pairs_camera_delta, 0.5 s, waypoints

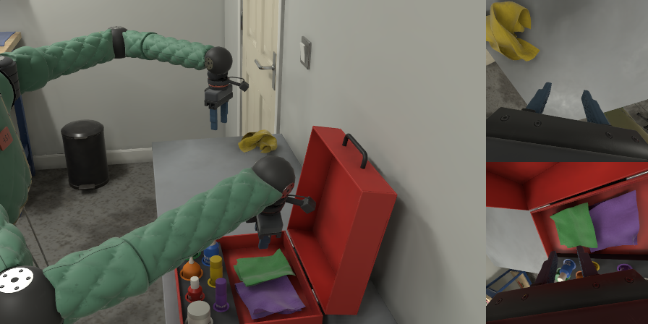R 42 164 1227, -8 64 77, 15 77 -62, 37. L -79 -130 1805, -1 89 45, -43 40 -81, 59. Base. Camera 831, 1 -90 -45

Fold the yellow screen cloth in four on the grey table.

R: position x=-6 y=-28 z=+4 rotation rx=-8.9 ry=+0.6 rz=-1.3 grip=+3 | L: position x=-1 y=-1 z=+0 rotation rx=-0.1 ry=+0.0 rz=+0.0 | base forward=+0 left=+0 turn_left=+0.0
